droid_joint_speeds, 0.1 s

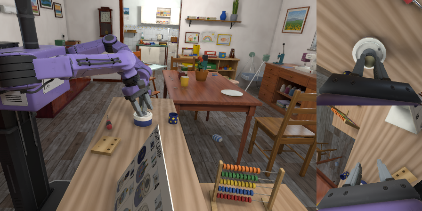R joints 111 45 75 100 64 84 80, 587 -170 1004, 38 6 -92, -68 -65 -33, 46. L joints 112 29 52 87 91 77 -120, 553 156 876, 0 0 -100, -57 82 0, 29. Torso joints 717. Base. Camera 643 -925 1328, 0 93 -37, 100 2 5

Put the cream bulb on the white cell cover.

[0.00, 0.00, 0.00, 0.00, 0.00, 0.00, 0.00, 0.51, -0.02, 0.00, 0.02, -0.01, -0.02, 0.02, -1.95, 1.00, 0.000, 0.000, 0.000, 0.00]
